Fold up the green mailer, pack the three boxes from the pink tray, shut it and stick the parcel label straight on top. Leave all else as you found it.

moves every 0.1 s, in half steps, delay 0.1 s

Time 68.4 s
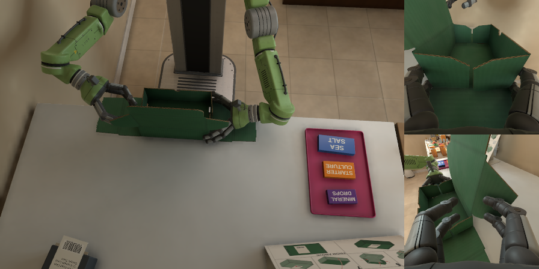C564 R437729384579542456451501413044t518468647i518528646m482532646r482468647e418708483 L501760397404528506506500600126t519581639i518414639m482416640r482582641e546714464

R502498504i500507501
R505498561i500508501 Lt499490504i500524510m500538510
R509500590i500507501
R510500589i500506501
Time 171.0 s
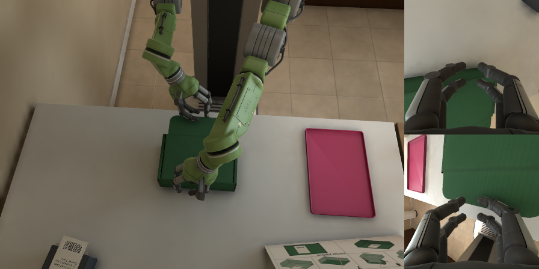C564 R496741392548582469412547490021t519482647i518519646m482518647r482481647e468709486 L485739329462592490408463512021t519518647i518482646m482481647r482518646e538674407

R502502501 L502520507e498508499
R503514500503502500500 Le498504496
R503530497504502498500 L502506504
R501538496507500498500i500501501
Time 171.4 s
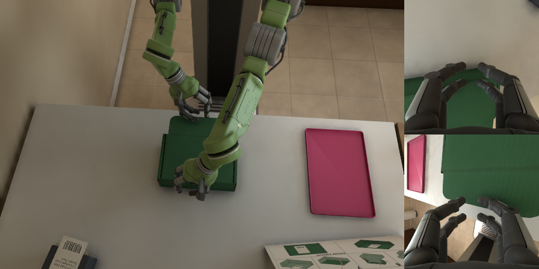C564 R496742391548582469412547490022t519482647i518519647m482518647r482481647e468708486 L485742329462592490408463512021t519518647i518482646m482483646r482518646e538675407

R500540494511500499500 L500508503m500497501
R501542496514500499500 L500510503m500497502
R501542498516500500500 L500510503m500496502
R502538504513500501500i500508503 L500512503
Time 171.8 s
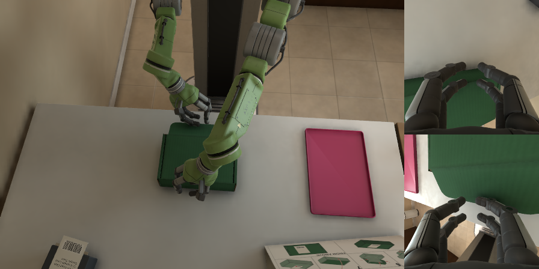C564 R496750390549584475413549494016t519482647i518514645m482518647r482481647e468709482 L485742329462592490408463512021t519518647i518482646m482484645r482518646e538675406

R503532505509500502500i500509503 L500512503m500494503
R502530501507502504500i500510503 Lm500493503
R501528496505502504500i500510503 Lm500494502
R502516489500500503500
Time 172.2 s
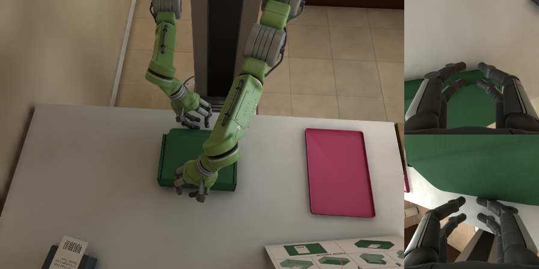C564 R496757391547586481412548498021t519482647i518519647m482518647r482481647e468710480 L485743329462592490408463512021t519518647i518482646m482482647r482518646e538675406

R502502483496500502500
R499488483490500502500i500501500
R501478487486500501500i500499499 Lm500497500
R501472490483500501500i500498499
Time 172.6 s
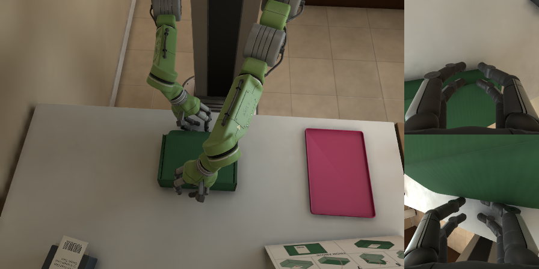C564 R496759388546586479411546498026t519482647i518524649m482518647r482481647e468711479 L485743328462592490408463512021t519518647i518482646m482480648r482518646e538675406

R501474493482498503500t500499500i500497499 Lm500498500
R501482496t500499499i500497499 Lm500498500
R501492498494500500500i500496499
Ri500496499
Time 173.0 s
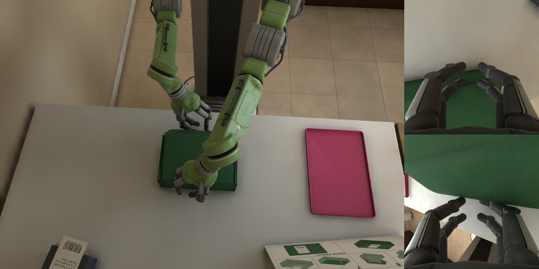C564 R496755387545584470411545493024t519482647i518522648m482518647r482481647e468711482 L485743329462592490408463512021t519518647i518482646m482480647r482518646e538675406

Ri500496499 Lm500499500
R503492497t500501500i500495498m500496499r500504499
R501480493496498499500t500505499i500490497m500491497r500509497 Lm500499500
R501466487492498501500t500508498i500488496m500488496r500512496
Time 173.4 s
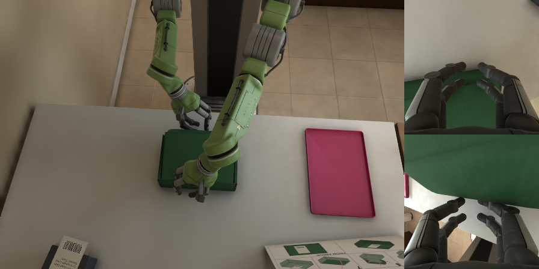C564 R496755387545584469411545493022t518481646i518519646m482518647r482482646e468711483 L485743329462592490408463512021t519518647i518482646m482480647r482518646e538675406

R500460484490498502500t500507498m500492497r500509497
R500460484490498502500t500503499i500496499m500498499r500502499 Lm500499500
R500462482t500499500i500502501m500504501r500496501 Lm500500499
R500464479t500497501i500505502m500506502r500494502 Lm500501500
